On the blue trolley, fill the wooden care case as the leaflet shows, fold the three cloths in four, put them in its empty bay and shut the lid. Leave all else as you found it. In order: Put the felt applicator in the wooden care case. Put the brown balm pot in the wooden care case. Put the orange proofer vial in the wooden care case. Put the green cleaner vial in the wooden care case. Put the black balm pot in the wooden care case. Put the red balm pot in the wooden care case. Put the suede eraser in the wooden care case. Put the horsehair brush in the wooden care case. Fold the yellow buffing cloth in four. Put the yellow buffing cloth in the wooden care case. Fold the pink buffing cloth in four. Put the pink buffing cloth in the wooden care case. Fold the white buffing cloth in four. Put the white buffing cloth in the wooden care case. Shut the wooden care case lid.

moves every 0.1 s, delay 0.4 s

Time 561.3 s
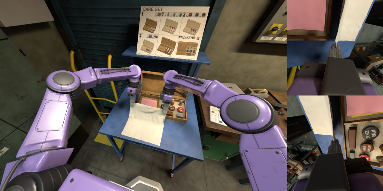C544 R533625341490593464524538590002e566551285 L481624357491593464476462411002e429554319

Re505504501
Re510508502
Re514512503
Re515514503
Re514512501 L500500499
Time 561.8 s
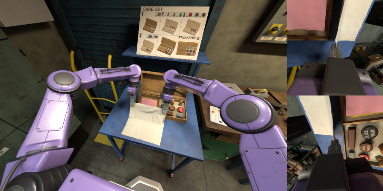C544 R533624342490593464524537590002e566551285 L481624357491593464476462411002e429554319

R499500497501500500500 L499500497501500500500
R498499494503500499500 L498500494503500500500
R496499489506500498500 L496500490505501499500e481497494
R494499485508501498500 L494500485507501498500
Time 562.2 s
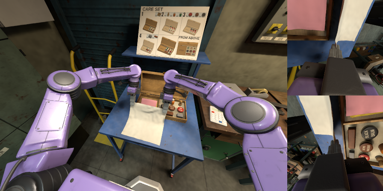C544 R533625341490593464524537590002e571555286 L481624357491593464476462411002e429554319

R493499481510501497500 L492499481509501497500
R492500478511501497500 L491499478510500497500
R492500477512500497500 L491499477510500497500
R491501476512500497500e514475483 L492501477510501497500
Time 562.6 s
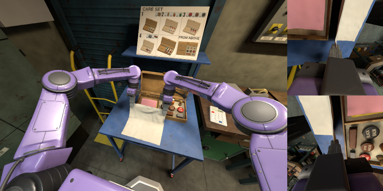C544 R532625339492595469525532591002e575551284 L480625354491594468475467409002e424553317

R492503477512500497500e511478484 L492503477510501497500
R493505478512501497500e508480485 L493505478510501497500
R493507478512501497500 L493507478509501497500
R494508478511501497500 L494508478509501497500
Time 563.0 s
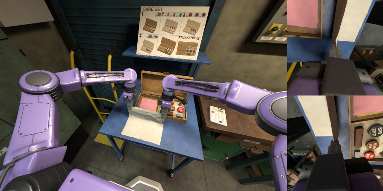C544 R529625331495598482526518595002e580542278 L477624347495598480474479406002e412550312

R494509478511500497500 L494509478509500498500
R494510479510500497500 L494510479509500498500e477509487
R494511480510500497500 L494512480508500498500
R495513482509500497500 L495513482507501498500
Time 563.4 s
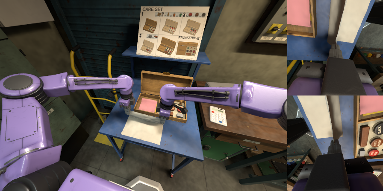C544 R527627324499600496528504596002e582535273 L474627340498600491472491404002e403551307

R495514483508500498500 L495515483506500498500
R496515484507500498500 L496515484506500498500
R496516484507500498500 L496516484505500498500
R496516484507500498500e480491497 L495516484505500499500
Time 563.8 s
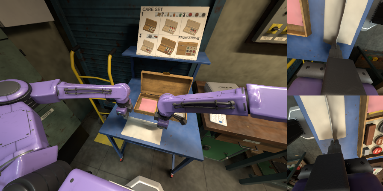C544 R525631317502600508528491596002e579529270 L472630333500600501472501404002e396554303

R496516486506500498500e479493498 L495516485504500499500
R496517487505500498500e479495499 L496516487504500499500
R497517489505500499500e478497500 L497517489503500499500
R497516490504500499500e480498501 L498516490503500499500
